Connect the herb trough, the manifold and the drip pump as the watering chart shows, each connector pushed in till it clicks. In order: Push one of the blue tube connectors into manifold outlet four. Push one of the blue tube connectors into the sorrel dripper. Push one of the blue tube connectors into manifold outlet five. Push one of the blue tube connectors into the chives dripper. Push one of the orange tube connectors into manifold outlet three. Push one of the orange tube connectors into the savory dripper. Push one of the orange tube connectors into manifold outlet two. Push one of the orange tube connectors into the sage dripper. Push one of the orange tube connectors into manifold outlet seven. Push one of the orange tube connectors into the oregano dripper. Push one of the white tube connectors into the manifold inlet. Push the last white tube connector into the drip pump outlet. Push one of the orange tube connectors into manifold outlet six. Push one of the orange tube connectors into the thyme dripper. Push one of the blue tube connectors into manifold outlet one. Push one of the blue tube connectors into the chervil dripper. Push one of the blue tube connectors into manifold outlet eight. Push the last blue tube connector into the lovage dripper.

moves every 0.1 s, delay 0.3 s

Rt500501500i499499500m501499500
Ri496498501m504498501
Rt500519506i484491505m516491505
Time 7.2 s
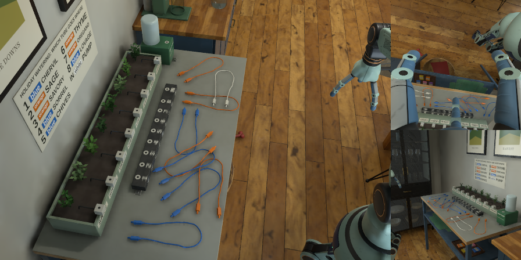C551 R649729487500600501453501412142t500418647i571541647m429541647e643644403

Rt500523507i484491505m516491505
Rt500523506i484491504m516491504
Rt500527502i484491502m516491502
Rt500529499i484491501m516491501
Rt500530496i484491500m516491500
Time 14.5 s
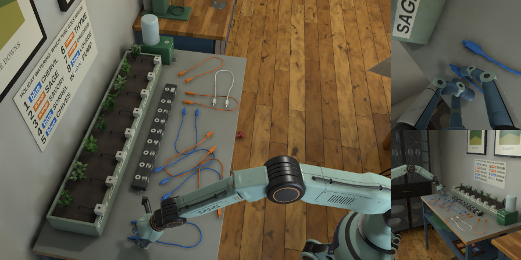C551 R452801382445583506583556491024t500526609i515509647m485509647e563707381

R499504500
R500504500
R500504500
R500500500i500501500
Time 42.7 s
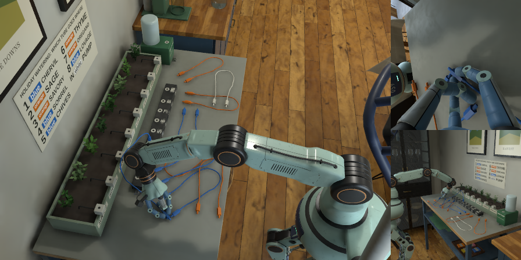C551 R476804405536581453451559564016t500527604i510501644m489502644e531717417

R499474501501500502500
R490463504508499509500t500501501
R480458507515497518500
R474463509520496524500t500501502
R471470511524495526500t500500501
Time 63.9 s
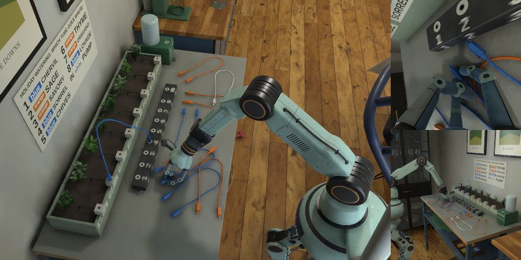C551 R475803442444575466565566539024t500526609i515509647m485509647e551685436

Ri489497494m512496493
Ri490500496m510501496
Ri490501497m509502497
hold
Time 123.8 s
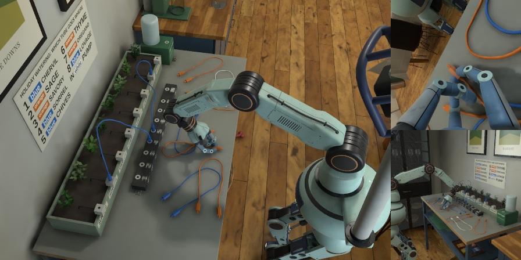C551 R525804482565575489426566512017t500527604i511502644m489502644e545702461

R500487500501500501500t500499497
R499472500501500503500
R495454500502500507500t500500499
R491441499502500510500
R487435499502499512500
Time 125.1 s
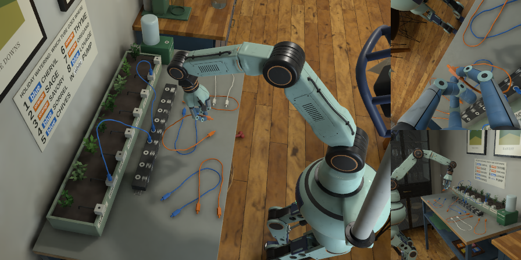C551 R512750481532595497406532513017t500527604i511503644m489502644e568664450

R483436499504496517500
R483437498504496517500
R483438499505497517500
R482437499505496518500
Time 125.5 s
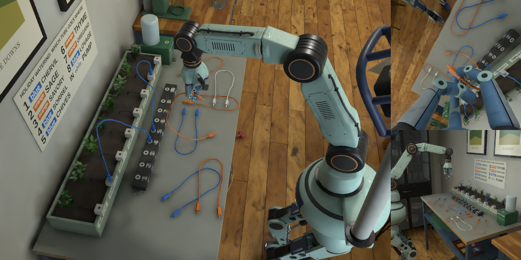C551 R504722481507600503401507510017t500527604i511503644m489502644e579655444

R482437498505496518500
R483437497505496517500
R484440493505494517500
R488454478502490514500
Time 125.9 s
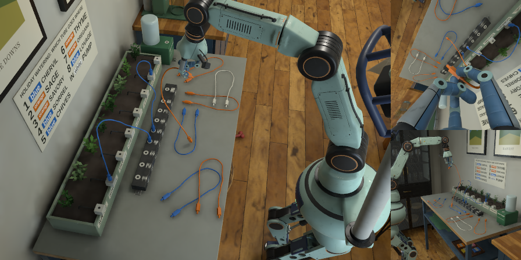C551 R496694480481598510402480503017t500527604i511503644m489502644e586650441

R494471460499486509500
R502497449496484502500
R508520444494484496500
R511531444493484493500
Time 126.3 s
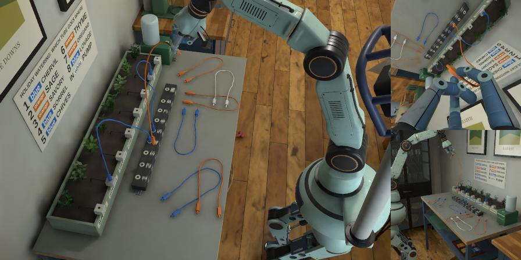C551 R489669475457590512410458492017t500527604i511503644m489502644e589648439

R512532445493484493500
R512533444493484493500
R512534444493484492500
R512534445493484492500
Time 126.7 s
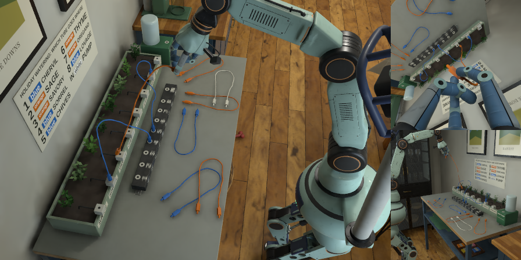C551 R491674452459591496413459474017t500527604i511503644m489502644e596645434

R512534444492483493500
R512533444492483493500
R512535445492484493500
R508540450491484493500
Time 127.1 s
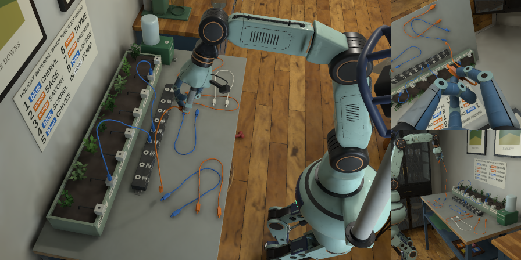C551 R497688427471593479417465457017t500527604i511503644m489502644e600644431

R504546460488485494500
R492550490483492497500
R482551520479500501500
R477548541479506506500
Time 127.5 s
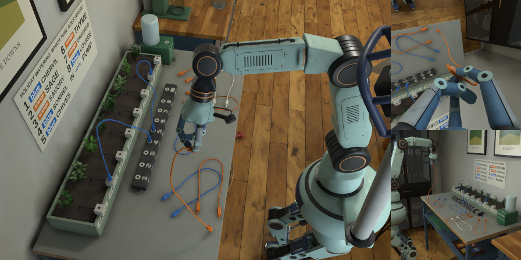C551 R502703403487592463426466441017t500527604i511503644m489502644e596645428

R475544548482509509500
R476542549485512511500
R476542549487514513500
R476542548491515514500
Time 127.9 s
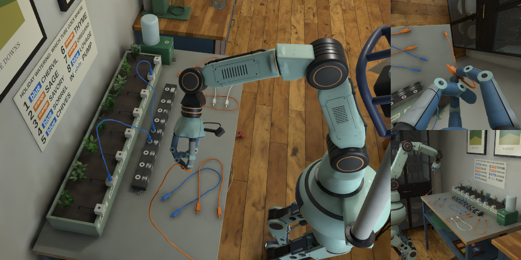C551 R495724406488578439430450450016t500527604i511503644m489502644e585650433

R476541547494515514500
R476541547497516515500
R475542548500516515500
R476542547504516514500
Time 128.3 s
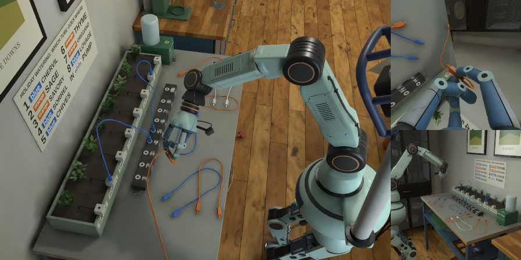C551 R484741427463561430434430474017t500527604i511503644m489502644e575657444

R476541545507516513500
R476541545509516512500
R476541544511515511500
R475546540512513508500
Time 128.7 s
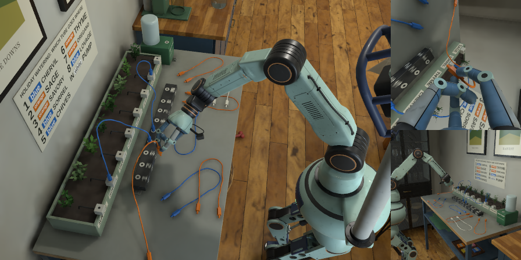C551 R472758448436549441446416488017t500527604i511503644m489502644e566667454

R476547532510511506500
R482539519506507504500
R489526506
R495513501
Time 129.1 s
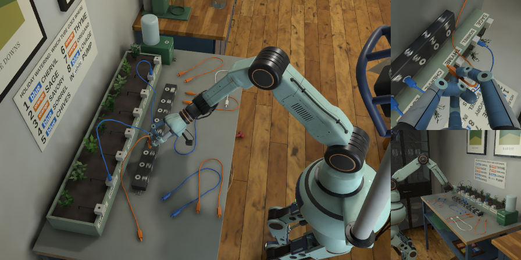C551 R461776467419545462457411485017t500527604i511503644m489502644e558681462

hold
R500501499
hold
R500500499500501499500
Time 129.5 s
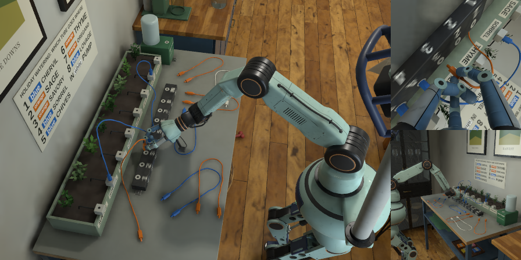C551 R455789473415544469460410483017t500527604i511503644m489502644e552691465

R500501500501500497500
R500503500501500494500
R501503499501500493500
R501503499501500493500
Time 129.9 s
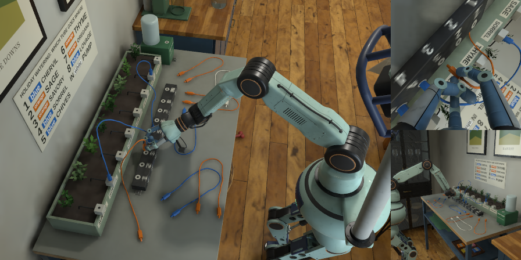C551 R455789472415544470459410483017t500527604i511503644m489502644e552691465

R501504500501500495500
R500505500
R500505500
R500505500
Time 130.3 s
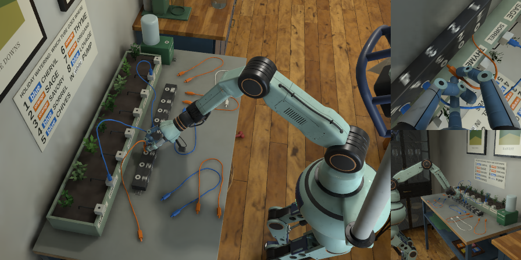C551 R456790472420552471451415482017t500527604i511503644m489502644e552690463

R500505501
R501505500
R501505500
R501506500
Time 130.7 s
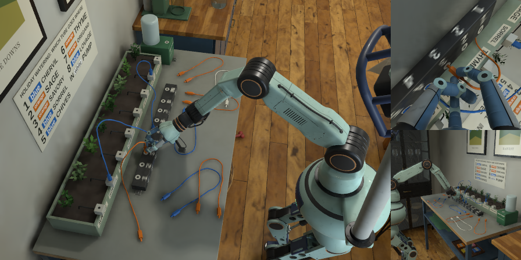C551 R456792472421554471450416481017t500527604i511503644m489503645e552691463

R500506500
R499507500
R499507500
R500500500
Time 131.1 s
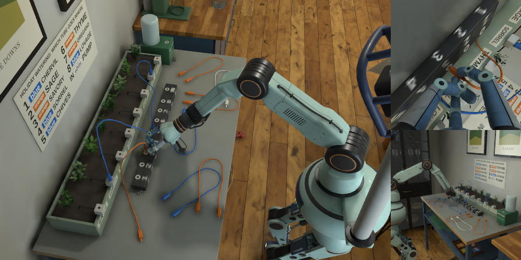C551 R456794472421553471450415481017t500527604i512504644m490505645e551692464

hold
hold
hold
hold
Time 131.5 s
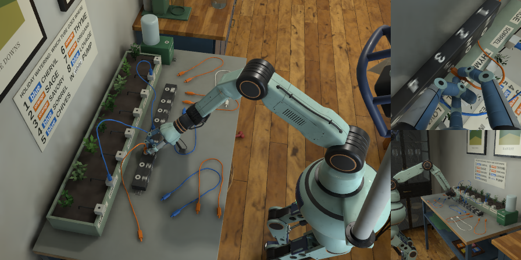C551 R456795473421553471450415482018t500527604i512505645m490506645e551692464

hold
Rt500499500i506503499m494503499
hold
R501500499
Rt500499501i506504501m493504500
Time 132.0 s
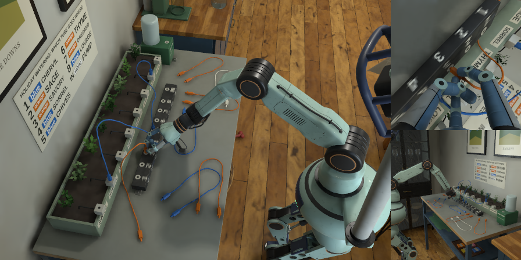C551 R456794473421554471450416482018t500527604i512504644m490505645e551692464

R500500500i502503502m496503502
Rt500500501i500502502m499501502
Rt500500501i498501502m501500502
Rt500500502
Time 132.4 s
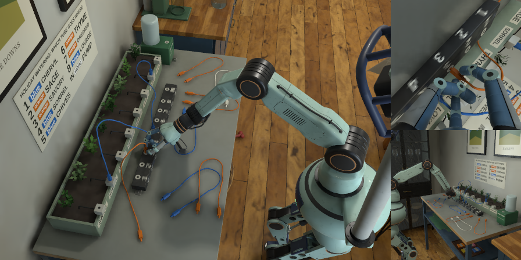C551 R457794472421554471450416481026t500526604i518507644m484509644e551692464

Rt500500502
Rt500500503m501500501
hold
hold
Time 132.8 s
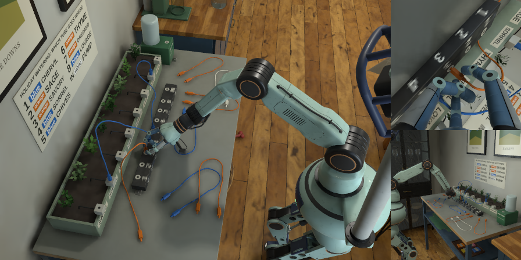C551 R456795472421554471450416481027t500526606i518510646m483510646e551692464

hold
R498496500
R497492499
R496490498
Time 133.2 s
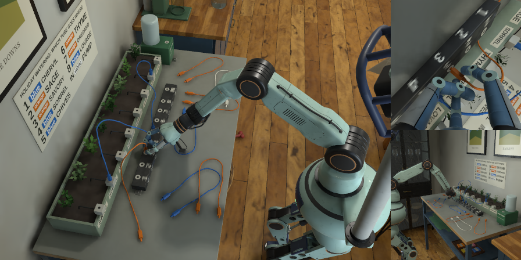C551 R456795472421554471450416481027t500526609i517510646m483510647e551692464

R496492498
R498495499
hold
hold
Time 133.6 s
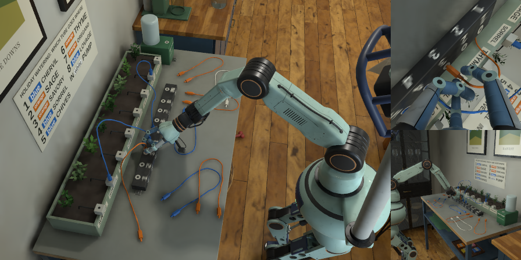C551 R455792472421554471450416481027t500526609i517510646m483510647e552690463

hold
Rt500502497i493496501m507496500
Ri486492493m514492493
Ri486492493m514492493
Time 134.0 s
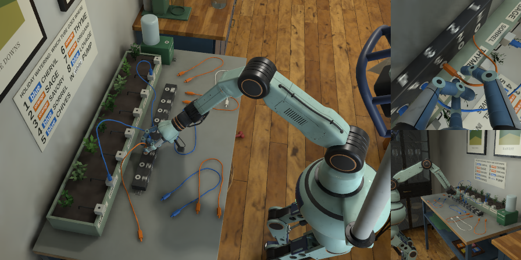C551 R455790472421554471450416481027t500526609i517510646m483510647e552690463

Ri486492492m513492492
Ri486494491m513493491
Rm514494491
Rt500499498m514496491
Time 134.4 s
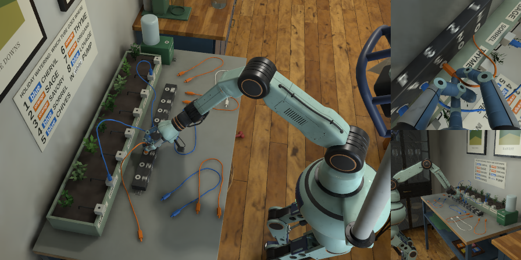C551 R455790472421554471450416481015t500528606i509504643m491504644e552690463

Ri487497492
hold
hold
R499503500
R498505499
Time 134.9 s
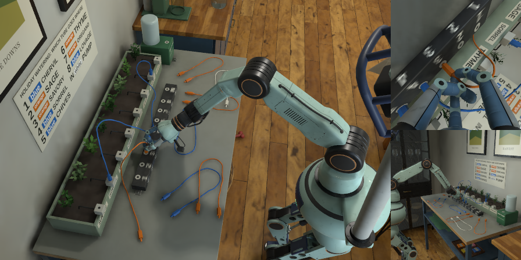C551 R455790472421554471450416481013t500527604i508502642m491502643e552690463

R498508499
R499511499
R500514500
R500516500
R500517499
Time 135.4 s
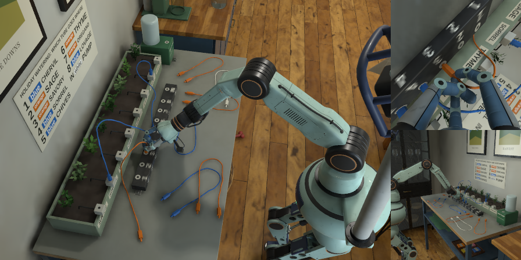C551 R454791472421553471450415481013t500527604i508503642m492503642e551691463

R500516499
R501515499t500500499
R501511499
R500502499t500501500
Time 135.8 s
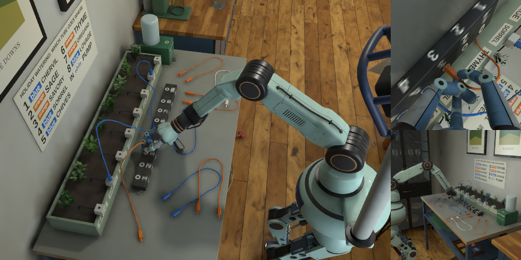C551 R454794472420553471451415481017t500527604i508508643m492508643e550693463

R500494499t500500501
R500495499t500500502
Ri487495492m514494492
hold
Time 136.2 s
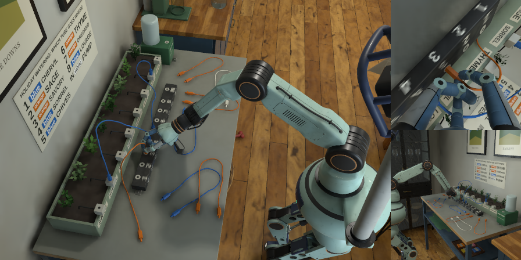C551 R454794472420553471450415481018t500527603i507509643m491509643e550693463

hold
Rt500499500i506504499m494504499
hold
R501500500t500499501i506504499m493503499
Ri507503499m493503499
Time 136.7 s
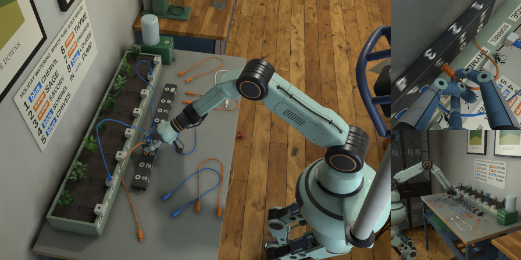C551 R454792471421554471450416481013t500527605i507503642m491503643e551691463

Rt500500502i510506503m491506502
Ri513508505m488508504
Rt500500502i514509505m487509505
Rt500500502i513508503m487509503
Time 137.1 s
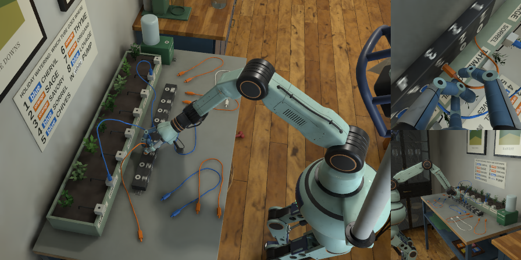C551 R454792472421554471450416481022t500526606i514507640m485507641e551691463

Rt500500502i512508502m488508502
Ri510506501m490506501
hold
Ri504502500
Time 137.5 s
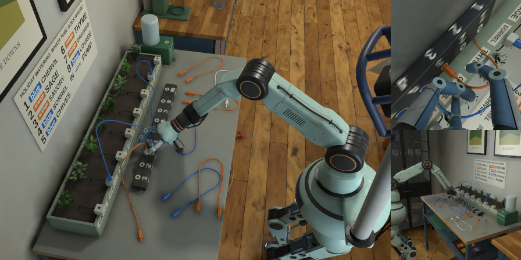C551 R454792471421554471450416481045t500526608i529516646m471516646e551691463

hold
hold
R508493503
R516485504499501499500
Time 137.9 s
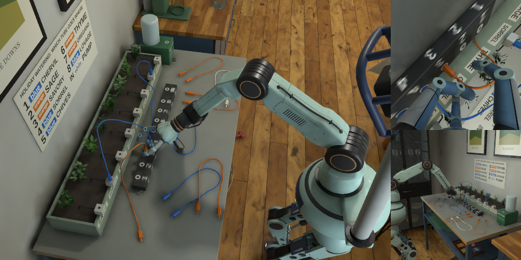C551 R454792471421554471450416481060t500526610i538522647m462522647e551691463

R517482493494506492500
R513485479490512485500
R506491472489515482500
R500496472489514483500
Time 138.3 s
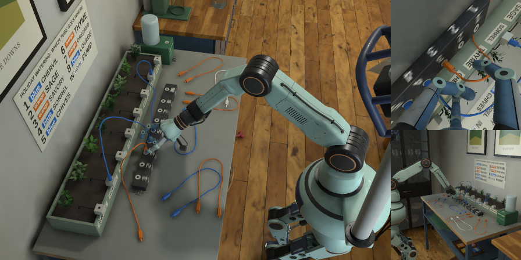C551 R458788472421555472448416484060t500526609i539522647m462522647e553688463

R497499474490512485500
R497500477492510487500
R498499480493509488500
R498500481493509489500
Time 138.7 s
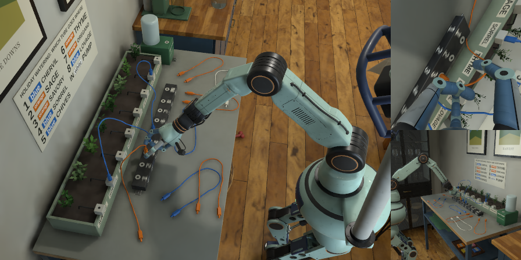C551 R461785461431569477428431510061t500526610i539522647m461523647e556678454

R497500481493508490500
R498501481493508490500
R498501482493508490500
R498501483493508489500
